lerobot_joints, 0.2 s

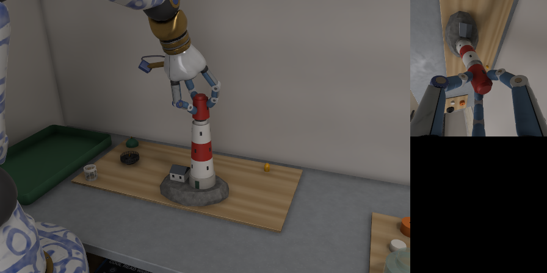R joints 85 12 70 106 -17 48 13, 500 -179 255, 35 -13 -93, 86 -34 38, 31, tips 0 -20 145, 22 13 145, -21 12 146. Torso joints 478. Base. Camera -252 -512 571, 83 35 -44, 38 -92 -2
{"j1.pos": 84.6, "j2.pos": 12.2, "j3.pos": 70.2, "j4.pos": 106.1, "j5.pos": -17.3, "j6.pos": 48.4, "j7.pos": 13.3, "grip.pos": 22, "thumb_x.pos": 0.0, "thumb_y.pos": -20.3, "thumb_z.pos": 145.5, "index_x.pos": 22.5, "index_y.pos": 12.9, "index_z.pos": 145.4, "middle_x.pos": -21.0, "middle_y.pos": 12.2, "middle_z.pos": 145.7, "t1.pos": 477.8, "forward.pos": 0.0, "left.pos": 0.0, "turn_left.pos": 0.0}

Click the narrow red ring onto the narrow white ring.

{"j1.pos": 85.8, "j2.pos": 11.4, "j3.pos": 70.7, "j4.pos": 107.7, "j5.pos": -16.4, "j6.pos": 46.4, "j7.pos": 12.8, "grip.pos": 11, "thumb_x.pos": 0.0, "thumb_y.pos": -1.9, "thumb_z.pos": 136.2, "index_x.pos": -0.9, "index_y.pos": 0.2, "index_z.pos": 133.0, "middle_x.pos": 3.9, "middle_y.pos": -1.0, "middle_z.pos": 131.7, "t1.pos": 477.8, "forward.pos": 0.1, "left.pos": -0.1, "turn_left.pos": 0.0}
